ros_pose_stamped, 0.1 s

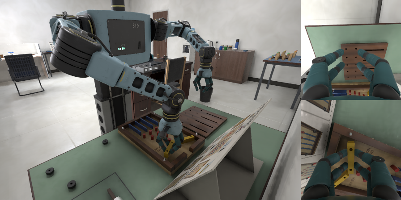R 426 -54 840, 0 0 -100, -93 -38 0, 9, tips 19 -13 130, 19 13 131, -19 12 131, -19 -13 131. L 288 413 929, 0 0 -100, 100 -3 0, 30, tips 18 23 131, 19 -23 131, -19 -23 131, -19 23 131. Base. Camera 722 -417 1256, -68 61 -41, 67 74 -2
right_pose: {position: {x: 0.4262, y: -0.0536, z: 0.8397}, orientation: {x: -0.830, y: 0.558, z: 0.000, w: 0.001}}
right_gripper: {position: 0.0093}
right_thumb: {thumb_x: 0.0186, thumb_y: -0.0126, thumb_z: 0.1303}
right_index: {index_x: 0.0186, index_y: 0.0130, index_z: 0.1307}
right_middle: {middle_x: -0.0186, middle_y: 0.0124, middle_z: 0.1309}
right_ring: {ring_x: -0.0186, ring_y: -0.0132, ring_z: 0.1306}
left_pose: {position: {x: 0.2880, y: 0.4127, z: 0.9288}, orientation: {x: 0.719, y: 0.695, z: 0.000, w: 0.001}}
left_gripper: {position: 0.0301}
left_thumb: {thumb_x: 0.0185, thumb_y: 0.0230, thumb_z: 0.1309}
left_index: {index_x: 0.0186, index_y: -0.0233, index_z: 0.1315}
left_middle: {middle_x: -0.0186, middle_y: -0.0233, middle_z: 0.1311}
left_ring: {ring_x: -0.0186, ring_y: 0.0229, ring_z: 0.1312}
base: {forward: 0.0000, left: 0.0000, turn_left: 0.000}

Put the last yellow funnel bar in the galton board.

right_pose: {position: {x: 0.4261, y: -0.0544, z: 0.8340}, orientation: {x: -0.834, y: 0.552, z: 0.003, w: -0.004}}
right_gripper: {position: 0.0000}
right_thumb: {thumb_x: 0.0186, thumb_y: -0.0015, thumb_z: 0.1254}
right_index: {index_x: 0.0186, index_y: -0.0054, index_z: 0.1221}
right_middle: {middle_x: -0.0186, middle_y: -0.0060, middle_z: 0.1222}
right_ring: {ring_x: -0.0186, ring_y: 0.0048, ring_z: 0.1223}
left_gripper: {position: 0.0303}
left_thumb: {thumb_x: 0.0185, thumb_y: 0.0235, thumb_z: 0.1308}
left_index: {index_x: 0.0186, index_y: -0.0237, index_z: 0.1315}
left_middle: {middle_x: -0.0186, middle_y: -0.0236, middle_z: 0.1310}
left_ring: {ring_x: -0.0186, ring_y: 0.0233, ring_z: 0.1313}
base: {forward: 0.0001, left: 0.0000, turn_left: 0.000}
